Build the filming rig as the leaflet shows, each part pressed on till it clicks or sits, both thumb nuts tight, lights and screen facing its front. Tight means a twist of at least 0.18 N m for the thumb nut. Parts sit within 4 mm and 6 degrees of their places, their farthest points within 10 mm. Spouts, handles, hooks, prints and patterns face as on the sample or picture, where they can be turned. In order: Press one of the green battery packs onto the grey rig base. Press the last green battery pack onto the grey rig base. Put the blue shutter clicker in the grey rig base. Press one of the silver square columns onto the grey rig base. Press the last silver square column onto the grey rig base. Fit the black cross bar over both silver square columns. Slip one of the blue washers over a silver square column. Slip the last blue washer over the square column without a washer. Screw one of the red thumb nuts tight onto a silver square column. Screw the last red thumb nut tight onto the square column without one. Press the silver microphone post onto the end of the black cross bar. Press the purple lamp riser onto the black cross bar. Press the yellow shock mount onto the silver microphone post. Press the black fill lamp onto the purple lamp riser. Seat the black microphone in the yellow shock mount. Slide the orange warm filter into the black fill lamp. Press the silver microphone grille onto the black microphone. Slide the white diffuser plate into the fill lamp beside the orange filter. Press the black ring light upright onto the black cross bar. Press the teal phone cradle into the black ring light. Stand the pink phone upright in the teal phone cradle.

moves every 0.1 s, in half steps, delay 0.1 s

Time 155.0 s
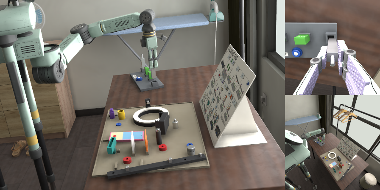C522 R492642714500600500522500403019e404597729

R500504500
hold
hold
R500508500
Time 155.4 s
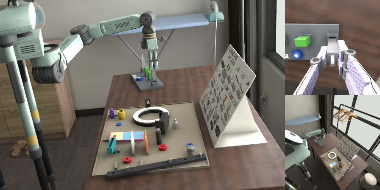C522 R492644715500600500522500403019e404597729

R500516500
R500520500
R499520498
R499522498
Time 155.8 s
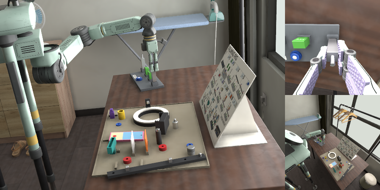C522 R492647715500600500522500403019e404599730

R500526500
R500526500498500501500
R500526500
R500528500
